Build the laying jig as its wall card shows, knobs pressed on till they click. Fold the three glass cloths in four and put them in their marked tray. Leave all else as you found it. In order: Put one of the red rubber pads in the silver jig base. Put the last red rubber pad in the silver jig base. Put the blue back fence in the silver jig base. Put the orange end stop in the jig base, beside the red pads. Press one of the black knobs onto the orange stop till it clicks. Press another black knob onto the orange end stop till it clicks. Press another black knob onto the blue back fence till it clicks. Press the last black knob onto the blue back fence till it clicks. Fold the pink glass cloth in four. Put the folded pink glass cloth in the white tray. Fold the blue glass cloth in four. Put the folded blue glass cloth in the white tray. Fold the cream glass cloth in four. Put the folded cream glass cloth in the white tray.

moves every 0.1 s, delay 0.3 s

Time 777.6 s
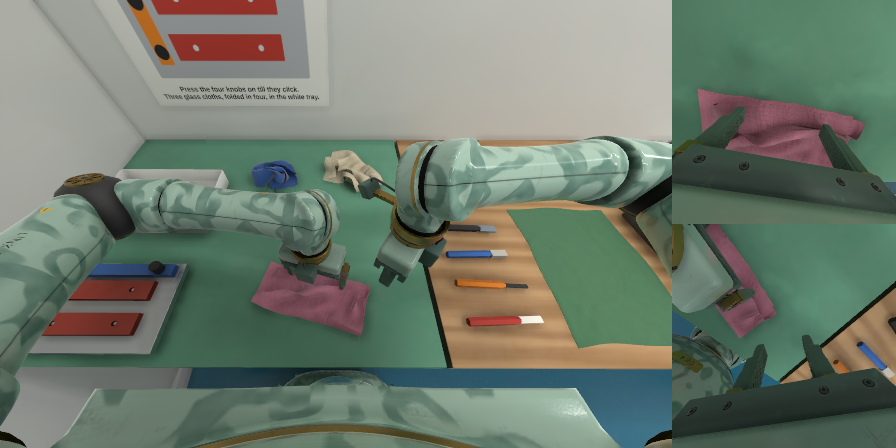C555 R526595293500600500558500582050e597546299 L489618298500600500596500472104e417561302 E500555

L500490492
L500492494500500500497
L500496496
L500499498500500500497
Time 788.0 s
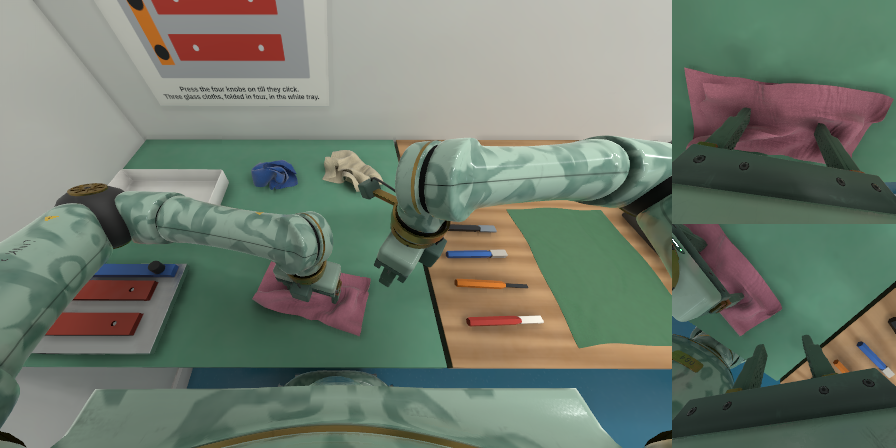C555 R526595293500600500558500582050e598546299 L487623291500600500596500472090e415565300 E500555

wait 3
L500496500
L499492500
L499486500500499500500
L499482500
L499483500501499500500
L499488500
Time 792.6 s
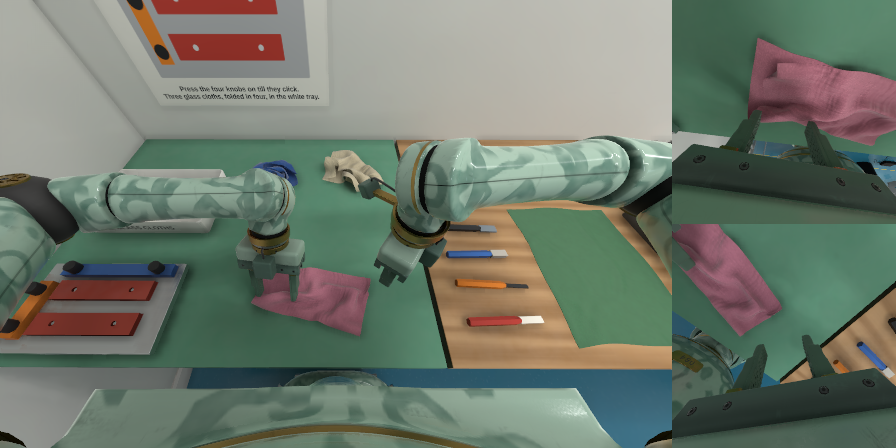C555 R526595293500600500558500582050e598546298 L469617287495591459599500487062e401558296 E500555

hold
hold
hold
hold
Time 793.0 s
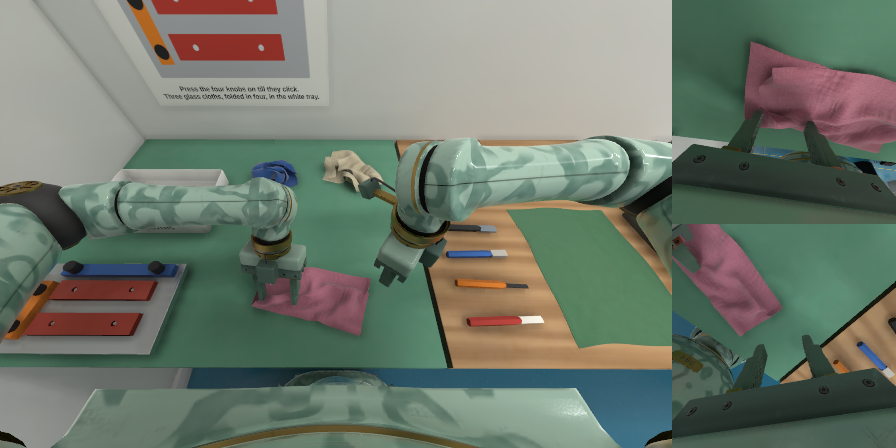C555 R526595293500600500558500582050e598546299 L469620287495591458599500487059e402560296 E500555

L499501499
L499502497
L499502495
L499502493
L499502492
L499501492
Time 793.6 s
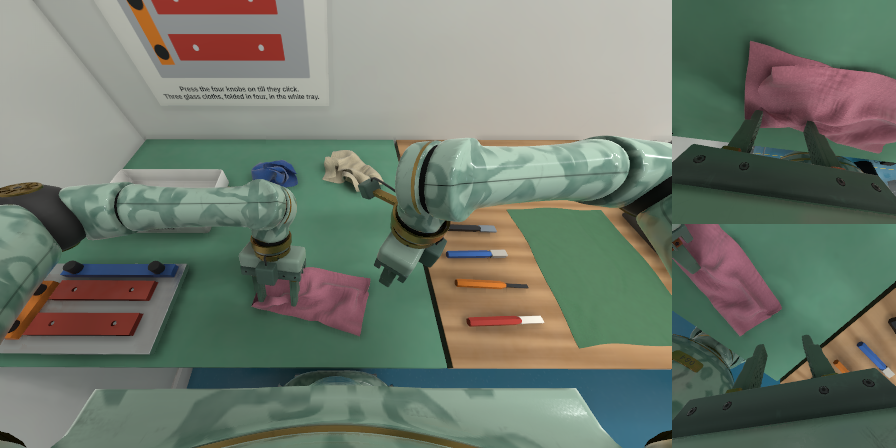C555 R526595293500600500558500582050e598546299 L469621286495591458599500487059e401560296 E500555

L499500491
L499500491
L499500491
L498500491
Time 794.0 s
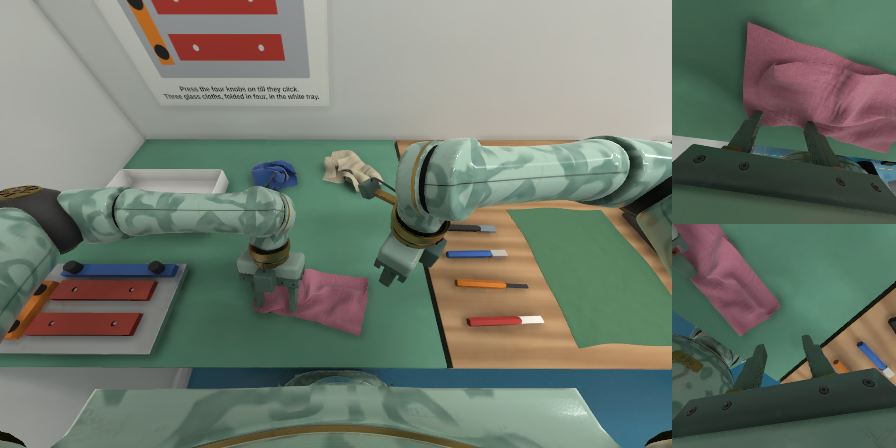C555 R526595293500600500558500582050e598546299 L469621283495591458599500487059e401561295 E500555

L498500492
L499501494
hold
hold
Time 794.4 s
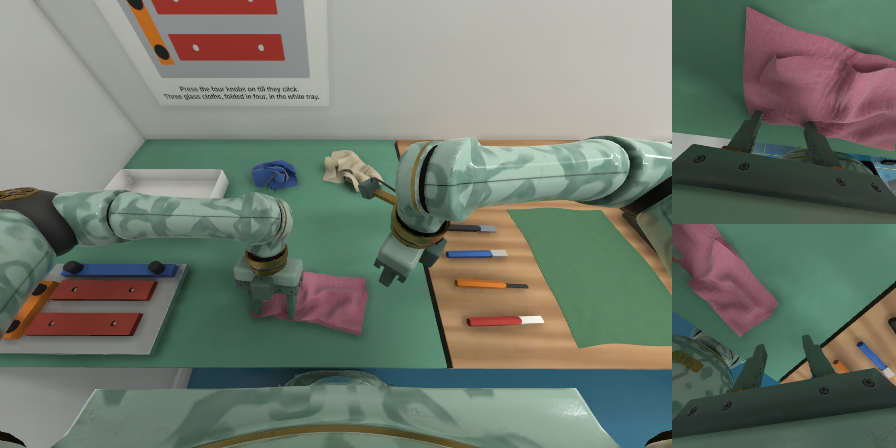C555 R526595293500600500558500582050e598546298 L468621280495591458599499487059e400561294 E500555

hold
hold
L500500499
L500499499
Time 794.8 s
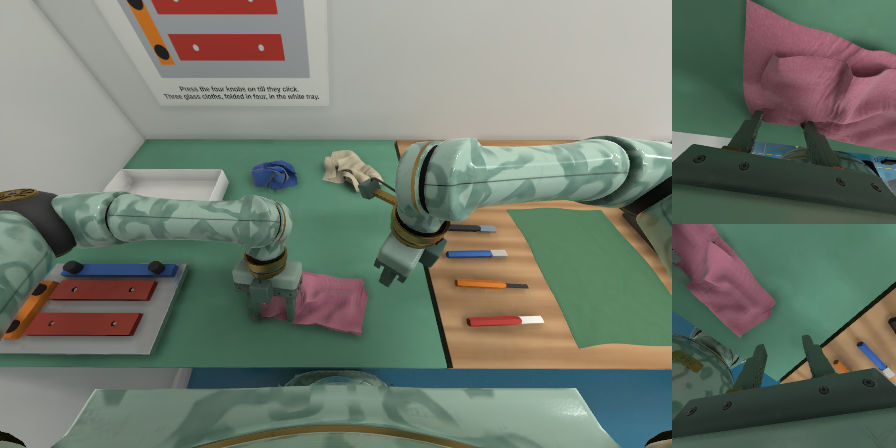C555 R526595293500600500558500582050e598546298 L468621279495591458599499487059e399561294 E500555

L500496499
L499492500
L498486501
L498483503
L497483506503501500500
L495484509506502499500
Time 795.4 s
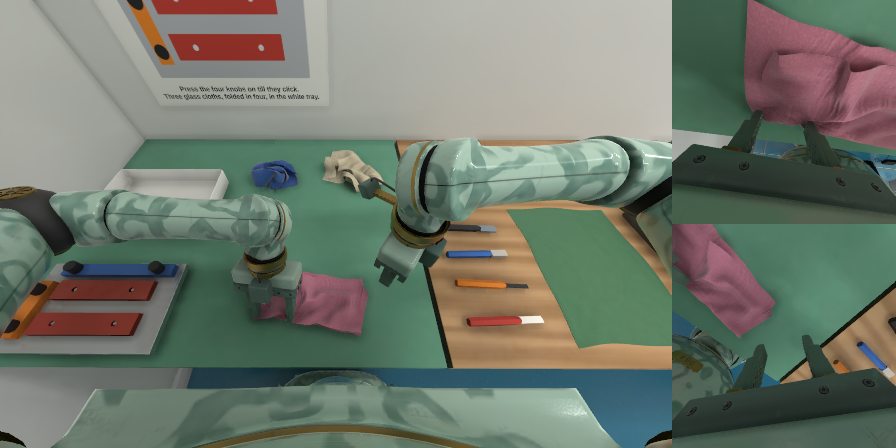C555 R526595293500600500558500582050e598546299 L468620279495591458599499487059e399560294 E500555

L493485512507502499500e492490497
L492487514508502499500
L492487514508503499500
L492487514508503499500
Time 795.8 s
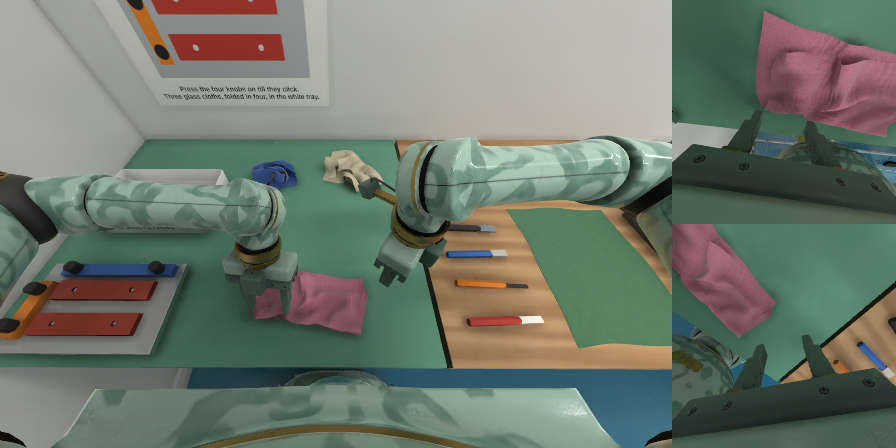C555 R526595293500600500558500582050e597546299 L466613281495592462599499486059e397554295 E500555

L492487514508503499500
L493488513508503499500
L494489511506502499500
L496492508505501499500
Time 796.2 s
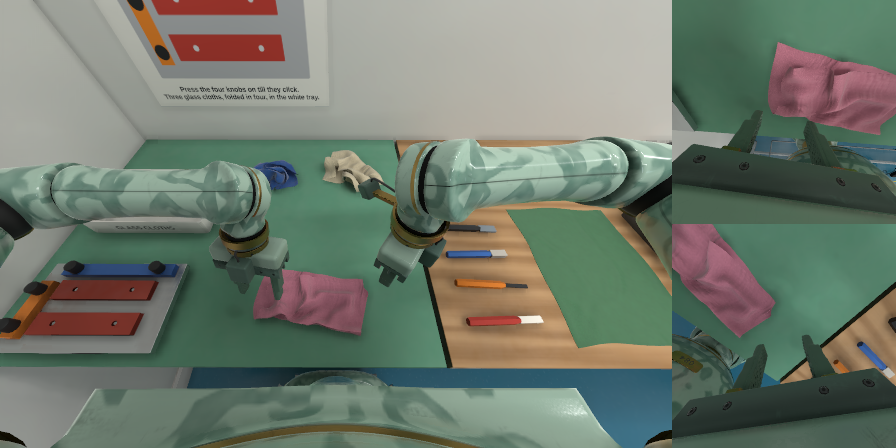C555 R526596293500600500558500582050e598547298 L463608287496596473598499482059e394550294 E500555

L497496504
L499499501
hold
hold
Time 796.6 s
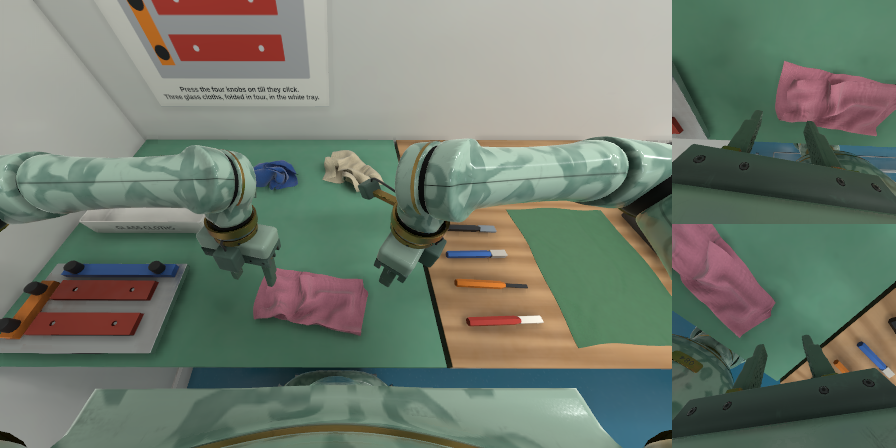C555 R526596293500600500558500582050e598547299 L461603292497598482598500479059e391547292 E500555

hold
L501503500501500500460
L503506501502500499460
L505510501503500499463
L507513502505500499500
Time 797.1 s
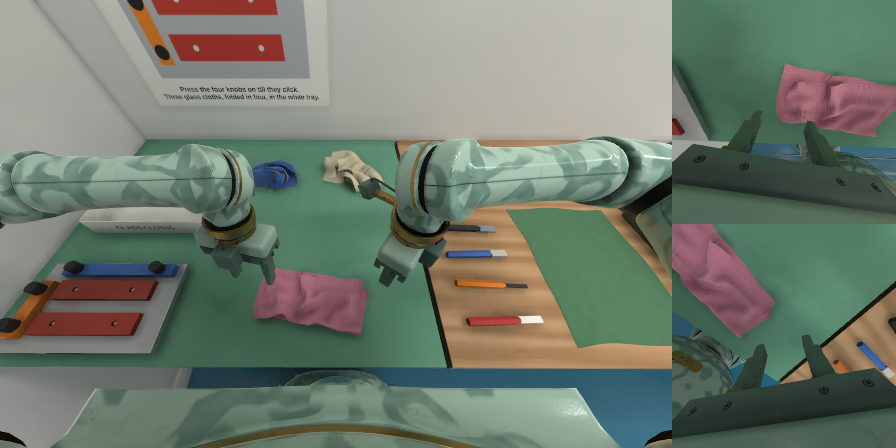C555 R526596293500600500558500582050e598547299 L460603293497598483598500479059e390547292 E500555

L507515502505500499500
L507515502505500499500
L507515502505500499500
L507514503506500499500
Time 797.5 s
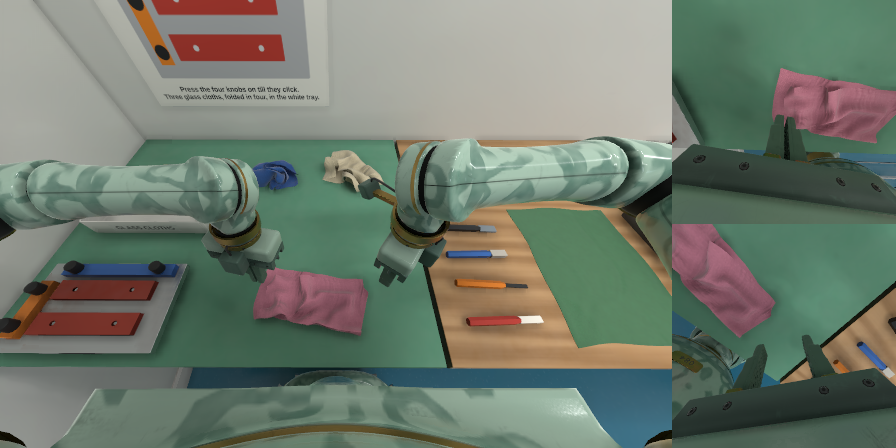C555 R526596293500600500558500582050e598547299 L462607294498599487598500479003e392550292 E500555

L507515502506500498500e502517497
L506515502505500498500e503517497
L504515502503500499500e503515497
L503515502502500500500
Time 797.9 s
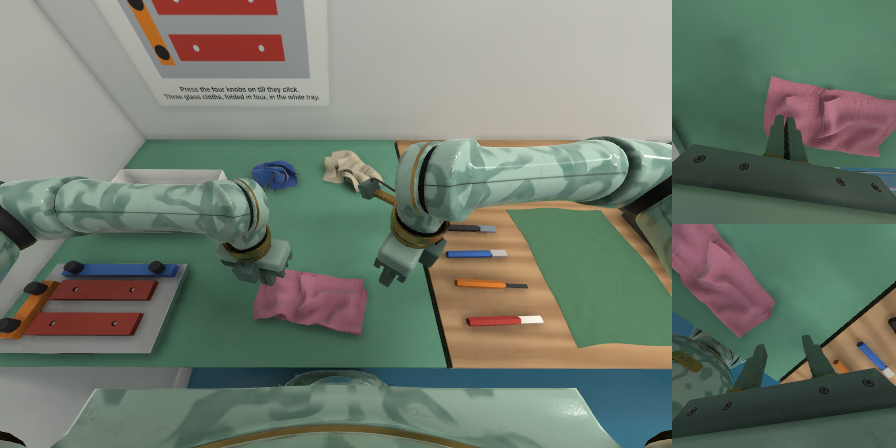C555 R526596293500600500558500582050e598547299 L465614295499600494598500479003e394555292 E500555

L502512500
L501509500
hold
hold
